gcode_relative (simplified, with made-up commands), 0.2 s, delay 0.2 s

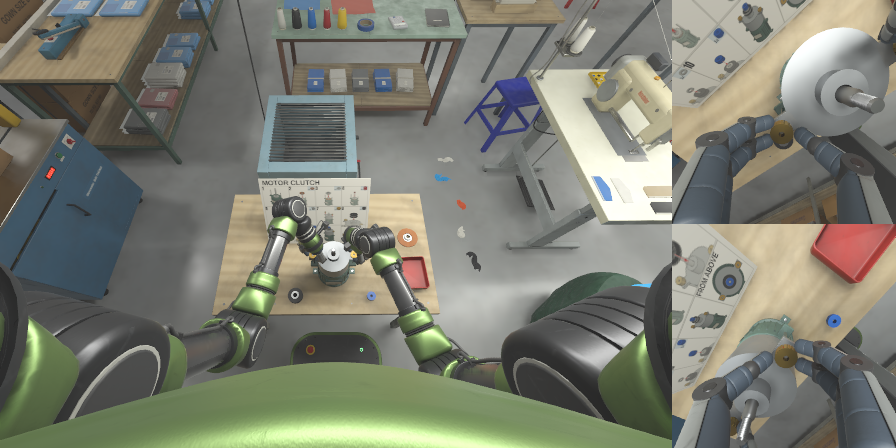R 431 -62 942, 0 0 -100, -76 -65 0, 23, tips 0 -21 145, 12 20 146, -12 19 147. L 427 79 941, 1 0 -100, -68 -73 0, 22, tips 0 20 145, 12 -19 146, -12 -18 147. Base. Head 0 63. Camera 96 0 1824, 45 0 -89, 0 -100 0

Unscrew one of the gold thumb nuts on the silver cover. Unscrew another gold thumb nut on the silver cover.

T1 G91 G1 X-1.0 Y0.0 Z-0.4 A0.0 B0.0 C19.4 S14.8
T1 M100 (thumb) 0.0 -0.4 0.0
T1 M100 (index) 0.0 -2.1 0.0
T1 M100 (middle) 0.0 2.5 0.1
T2 G91 G1 X0.5 Y-0.3 Z-0.2 A0.0 B0.0 C19.1 S1.7
T2 M100 (thumb) 0.0 -1.3 0.0
T2 M100 (index) 0.0 1.6 0.1
T2 M100 (middle) 0.0 -0.3 -0.7
